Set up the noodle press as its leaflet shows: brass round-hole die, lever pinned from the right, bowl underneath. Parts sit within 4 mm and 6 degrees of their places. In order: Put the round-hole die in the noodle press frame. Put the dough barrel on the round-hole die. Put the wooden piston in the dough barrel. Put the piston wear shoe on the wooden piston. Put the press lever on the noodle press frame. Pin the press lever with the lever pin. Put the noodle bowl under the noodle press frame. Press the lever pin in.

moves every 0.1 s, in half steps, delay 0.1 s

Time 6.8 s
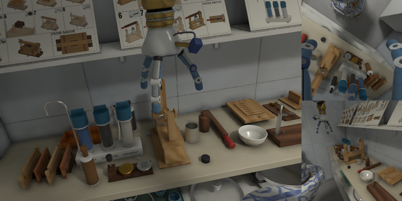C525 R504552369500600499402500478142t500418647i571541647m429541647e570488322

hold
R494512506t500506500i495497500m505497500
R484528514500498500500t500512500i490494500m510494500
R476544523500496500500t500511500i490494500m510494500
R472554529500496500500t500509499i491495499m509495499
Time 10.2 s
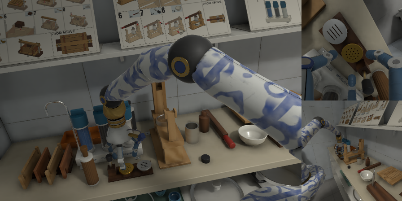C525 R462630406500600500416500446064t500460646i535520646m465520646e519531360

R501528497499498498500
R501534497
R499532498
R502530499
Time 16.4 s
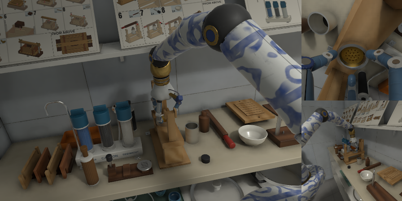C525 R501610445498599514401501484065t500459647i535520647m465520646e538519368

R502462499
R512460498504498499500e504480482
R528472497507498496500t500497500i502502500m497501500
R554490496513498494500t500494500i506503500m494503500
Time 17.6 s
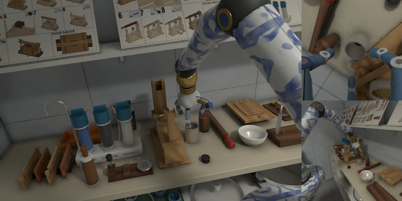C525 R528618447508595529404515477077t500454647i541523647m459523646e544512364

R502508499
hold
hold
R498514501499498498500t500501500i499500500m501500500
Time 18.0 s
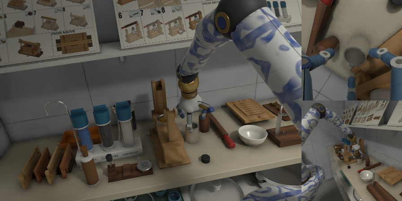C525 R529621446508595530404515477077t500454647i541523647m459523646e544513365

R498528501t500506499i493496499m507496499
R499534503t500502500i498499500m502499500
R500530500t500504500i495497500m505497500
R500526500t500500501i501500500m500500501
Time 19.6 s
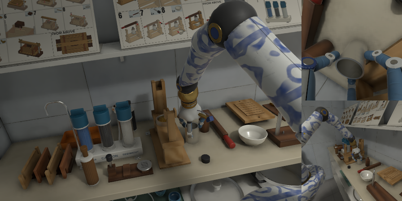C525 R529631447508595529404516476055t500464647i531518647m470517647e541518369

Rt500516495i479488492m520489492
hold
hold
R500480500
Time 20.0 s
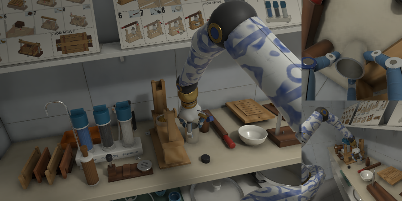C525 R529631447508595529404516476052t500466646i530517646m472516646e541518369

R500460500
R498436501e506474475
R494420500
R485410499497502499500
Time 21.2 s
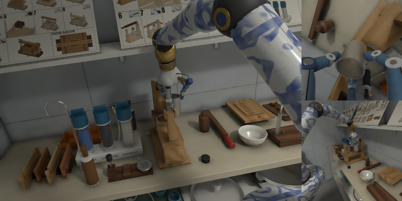C525 R509594445507597522404512476052t500466646i530517646m472516646e542511361

R458510500499500503500i481487492m518489493
R479506501
R492502501
hold
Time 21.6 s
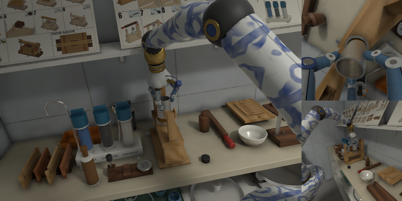C525 R501596445506598520404511476052t500466646i530517646m472516646e537515363

hold
R502500499502500499500
R502502499504500499500
R499502498506500498500
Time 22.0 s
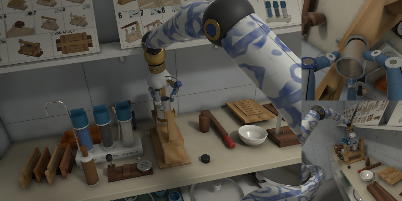C525 R501596445506598521404511476052t500466646i530517646m472516646e537515363

R499502498506500498500
R500504500506500498500
R500506500
R500510500502500499500
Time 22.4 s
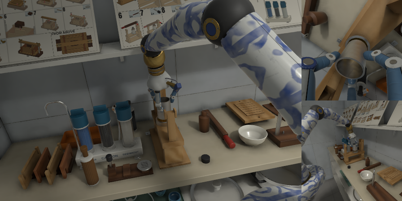C525 R501597445507597525404513476052t500466646i530517646m472516646e537514361

R500512500
R499514498i480488492m516489493
R499514498
R500514500
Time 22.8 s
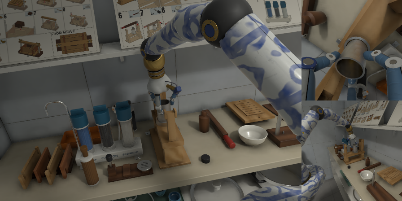C525 R501600445508596525404514476052t500466646i530517646m472516646e536515362

R500514500
hold
R500502500
hold
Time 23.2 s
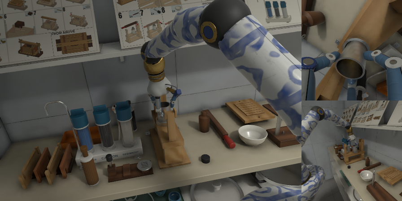C525 R501602445507596525404514476052t500466646i530517646m472516646e535516362

hold
Rt500511497i485491495m513492496
Rt500504499i495497499m505497499
Rt500499500i501500500m499500500
Rt500499500i501500500m499500500
Rt500498500i501501500m499501500
Rt500498500i502501500m498501500
Rt500494500i505503500m494504500
Rt500494500i506503500m493504500
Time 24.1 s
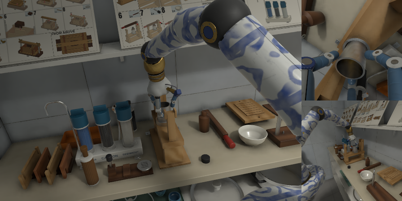C525 R501602445507596525404514476058t500462646i533519647m469518646e535516362

Ri504503500
hold
hold
hold
R502480499
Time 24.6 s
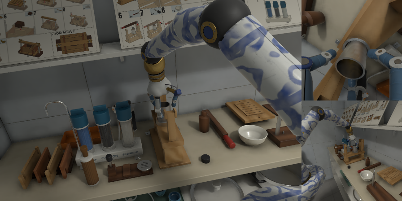C525 R501602445507596525404514476070t500457646i538522647m463521646e535516362

R502458499
R508440497
R516434497501504502500t500502500i498499500m502499500e514474480
R544454491503510508500t500508500i493496500m507496500e528462471
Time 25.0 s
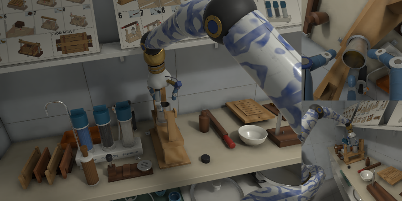C525 R501595445507596526404514476070t500457646i538522647m463521646e537513361

R570482489505516513500t500512500i490494500m510494500
R588516498505522515500t500508500i493496500m506496500
R592540509504522518500t500504499i494496498m506497498
R587556525502520518500t500501500i499499500m501499500
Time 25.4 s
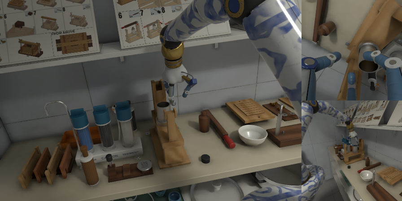C525 R514590443502596528401506487051t500467646i530517647m471517646e545505355

R583560539501520516500t500502500i498498500m502499500
R579564547499520515500t500508498i491495497m509495497
R576562548499518515500t500499500i500500501m500500501
R572560551499518515500t500505499i493496498m507496498
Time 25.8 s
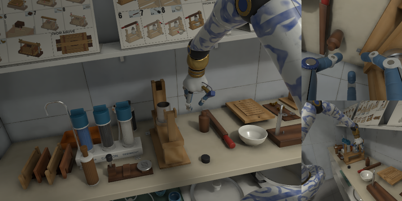C525 R534605452494596529400492504038t500472645i524513645m477513645e553506362

R564556552498516513500t500498502i503502502m497502502
R544542548t500499501
R524526538499504504500
R510512522501502502500
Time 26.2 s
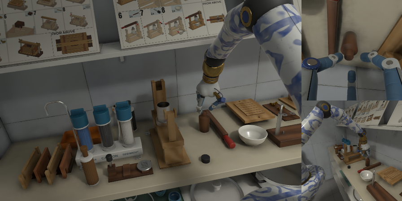C525 R545615461490595528402485513041t500471646i524514646m476514646e560513374

hold
hold
hold
R497512499t500502500i497499500m502499500
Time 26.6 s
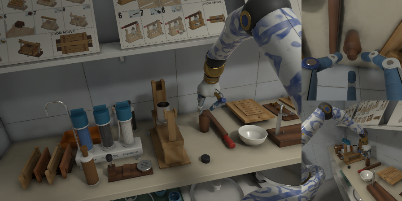C525 R546616464489595529402485514044t500470646i526515647m474515647e560515376

R497526499i498499499
R498532501t500506498i492495497m508496497
R500528500t500503500i498498500m503498500
R500516500500498500500t500504499i495497499m505497499
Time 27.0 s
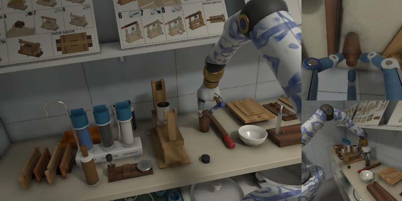C525 R545621464489595529402485514034t500474645i521512645m479513645e560517378

R499506498t500499501i501501501m499501501
Rt500502499i497498499m503498499
Rt500500501i500500501m500500501
Rt500503501i498499501m502498501
Ri498499501m502499501
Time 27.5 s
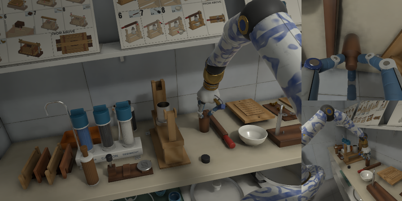C525 R545623464489595529402485513030t500476646i520511646m481511646e560518378

Rt500504500i497498500m504498500
Ri498499500m501499500
Rt500504498i495497498m505497498
Rt500508497i490494495m510494495
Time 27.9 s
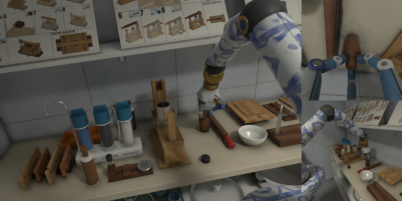C525 R545623464489595529402485513024t500480646i517510646m483510646e560518378

Rt500511496i487493493m514492493
Rt500508497i491495496m510494495
hold
Ri491495496
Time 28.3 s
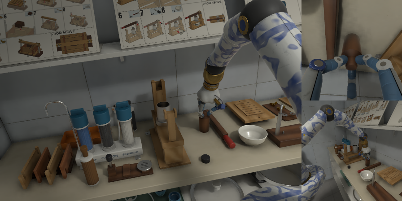C525 R545623464489595528402485513018t500482646i515508645m485509646e560518378

Ri490495495
Rm510493495
R500496500t500508497
R497480499t500508496m511493494
R494462496500502500500t500509496i489494494
R485446482502504499500e485468467
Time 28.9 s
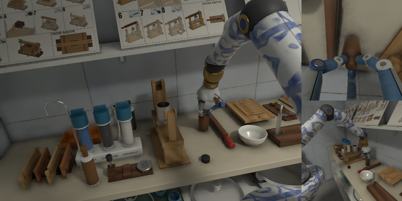C525 R545620464489595528402485513018t500482646i515508645m486508645e560517378

R473436471504506501500t500510495i488493493m512492493e479458450
R463428460504508501500t500511495i487493493m513492493
R457422455504508501500
R453420455504508501500
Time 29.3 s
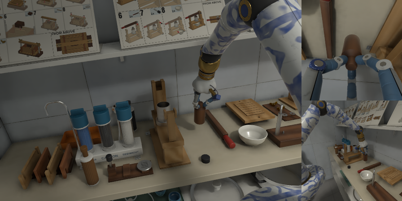C525 R539607457490594532403484517018t500483646i514508645m486508645e557509368

R449418456504510501500
R448418459502510499500
R448416459500508500500
R450416460500508500500
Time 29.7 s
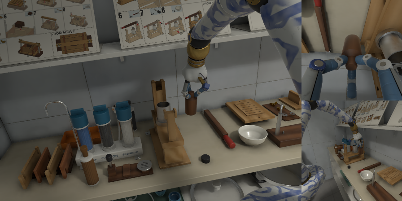C525 R528589448492593535404483523018t500483646i514508645m486508645e554501355

R452418457501510502500
R447428461501510502500
R439444470501510502500
R428470488501508502500
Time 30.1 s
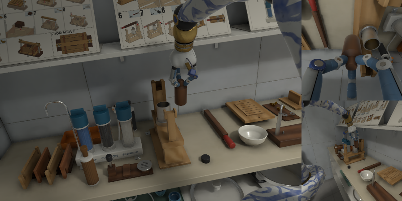C525 R517573440493593537406482529018t500483646i514508645m486508645e553496345

R424496505
R436510516500502500500
R456512515
R480506509
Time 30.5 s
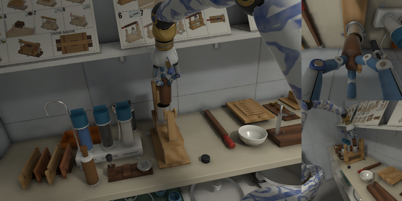C525 R503572441495593537407482532018t500483646i514508645m486508645e546500347

R492502503
R500500500m512491493
hold
hold
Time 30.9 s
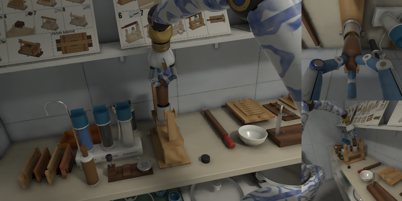C525 R502573442494593537407482532018t500483646i514508645m486508645e544502348

hold
R500504500499500498500
R499510498499500496500
R497514499e485506499
R500514500e487506498
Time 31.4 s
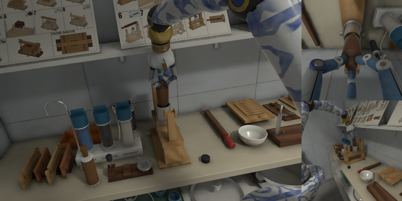C525 R502574442496593536407483532018t500483646i514508645m486508645e544502348

R501512502499500498500e493506504
R501512504497500499500
R499510504496500499500
R499510504496500499500
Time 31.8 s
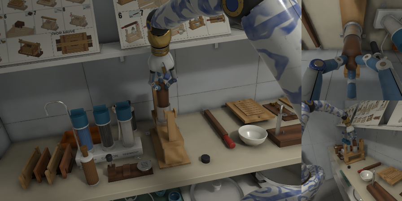C525 R502577442497593536407484532018t500483646i514508645m486508645e542503349

R498508505496500499500
R498508507494500500500
R500508506494500500500
R499508504496500499500
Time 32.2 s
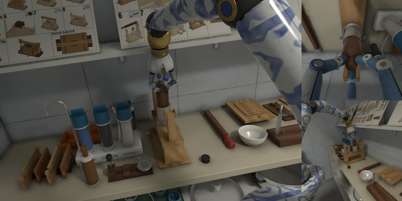C525 R501579443497595532407486533018t500483646i514508645m486508645e541506352

R499508504496500499500
R499510504495500498500
R500514506493500498500
R500518506491500499500
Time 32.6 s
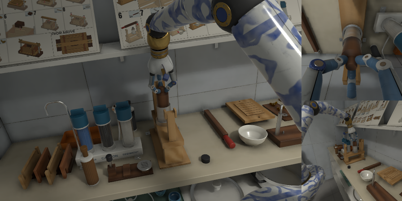C525 R501582444498596528407488534018t500483646i514508645m486508645e540508355

R500528506494500500500
R499536503
R500540500t500512494i488492494
R500536500500500500500
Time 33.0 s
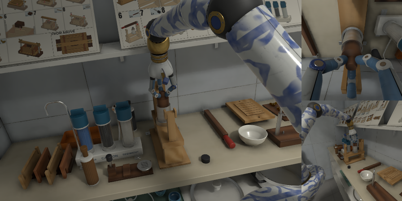C525 R501588445498597524407490534018t500483646i514508645m486508645e538511359

R502528499
R500520500
hold
R500502500
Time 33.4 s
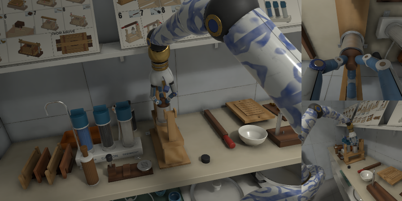C525 R501594445498597524407490534018t500483646i514508645m486508645e537512360

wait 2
Rt500506497i494496497m506496497
Rt500499500i499500500m501500500
Ri501500500m499500500
Rt500499500i502501500m499501500
Rt500498500i502501500m498501500
Rt500497500i502501500
Rt500493500i506504500m494503500
Rm494503500
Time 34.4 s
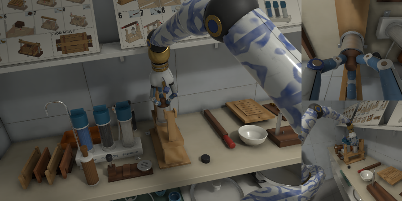C525 R501594445498597524407490534024t500479646i517509646m483510646e537512360

Rt500496501i505503501m495503501
hold
hold
hold
R500478500
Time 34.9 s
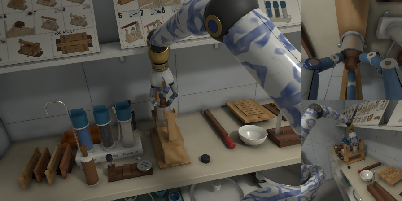C525 R501594445498597524407490534037t500473647i523513646m477513647e537512360

R503460497
R516458490498500501500
R532468483497500503500t500498500i502502500m498502500
R559484469496498506500t500494500i506504500m494504500
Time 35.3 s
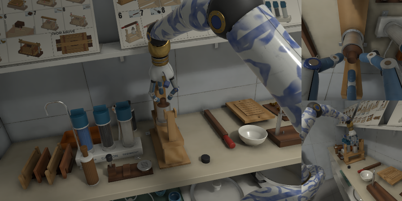C525 R502588444498597523407490534037t500473647i523513647m477513647e539510358

R584498456496498506500m495503500
R595514449494498506500i504502500
R594528447493498504500
R581548451492498503500
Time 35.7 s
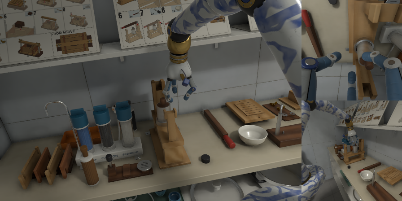C525 R518587436493598521407486533049t500468647i528516647m472516647e551500351

R565568457494500500500
R546586461494500496500e497502503
R530598464496502493500
R521602463497502492500
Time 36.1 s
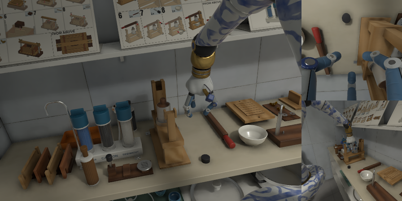C525 R532601426492598517407487533050t500467647i528517647m472516647e556497348

R520602459498502494500
R517598458499502496500
R512592462
R505574471499500498500
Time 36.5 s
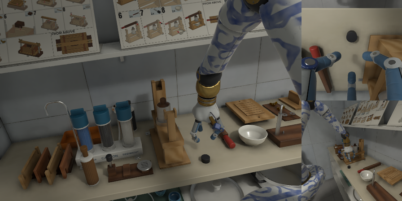C525 R536623418497599516407491535050t500467647i528517647m472516647e552501354

R500552481
R499526490
hold
R499500498
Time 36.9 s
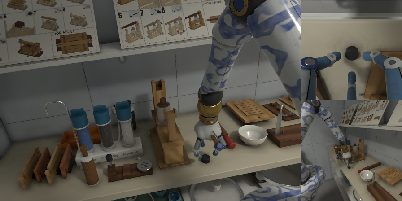C525 R537635413498599515407492535050t500467647i528517647m472516647e549505359

R500500500
R500502500t500503500i498499500m503498500
R499512503500502500500t500503499i497498499m504498499
R499522503t500508498i491495497m509494497
